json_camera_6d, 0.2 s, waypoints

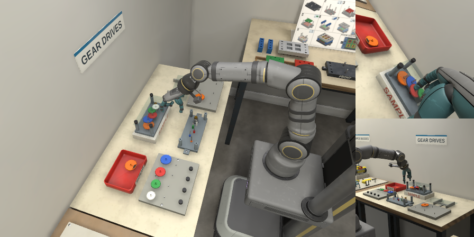R -25 -33 905, 0 66 76, -100 -4 3, 41, tips 13 2 104, 12 76 106, 5 37 62. Base. Camera 791, -1 -66 -75
{"arm": {"position": [-0.025, -0.033, 0.905], "rotation": [-0.050, 0.754, -0.654, -0.999, -0.037, 0.035], "gripper": 0.041, "thumb": [0.013, 0.002, 0.104], "index": [0.012, 0.076, 0.106], "middle": [0.005, 0.037, 0.062]}, "base": [0.000, 0.000, 0.000]}

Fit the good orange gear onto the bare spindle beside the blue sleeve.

{"arm": {"position": [0.019, -0.064, 0.955], "rotation": [-0.112, 0.751, -0.651, -0.994, -0.083, 0.075], "gripper": 0.041, "thumb": [0.012, 0.003, 0.104], "index": [0.012, 0.076, 0.106], "middle": [0.005, 0.037, 0.062]}, "base": [0.000, 0.000, 0.000]}
